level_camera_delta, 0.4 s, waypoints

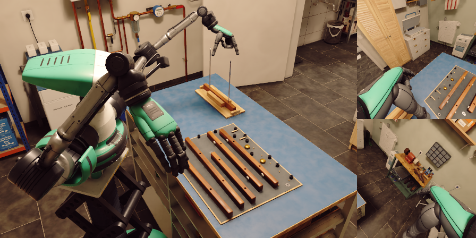R -52 503 567, 0 100 1, 70 1 -72, 96, tips 15 -12 123, 21 106 124, 4 106 125, -13 107 122, -28 104 102. L 192 674 1457, -1 91 -42, -99 -5 -10, 72, tips 15 12 123, 15 -105 124, 6 -44 74, -10 -40 66, -21 -39 60. Base. Camera 1096, -3 58 81, 100 5 0

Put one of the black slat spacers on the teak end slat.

R500500499 L599657425495491507499t500500500i500500501m500500500r500500500l500500500 B500500500
